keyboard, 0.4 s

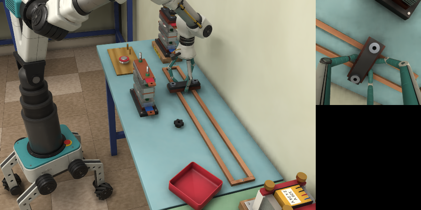R 139 808 1187, 1 100 0, -28 1 96, 49, tips 0 -42 199, 18 18 197, -18 18 197. Camera 828, 2 61 79, 100 -4 0

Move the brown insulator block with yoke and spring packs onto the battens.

> z6 thumb 0 -9 1 index 5 6 1 middle -5 5 1
